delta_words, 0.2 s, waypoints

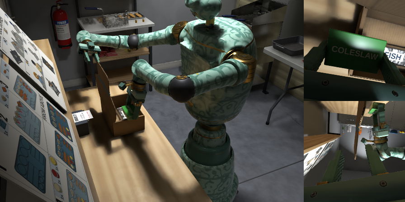R -297 592 1321, 36 26 -90, 84 32 43, 40. L -98 737 1090, -26 96 -12, -39 1 92, 90. Base. Camera 867, 0 53 85, 100 0 0

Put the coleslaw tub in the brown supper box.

R up 1 tipaway 0 L left 37 down 2 away 47 tipleft 1 close 3 B500500500
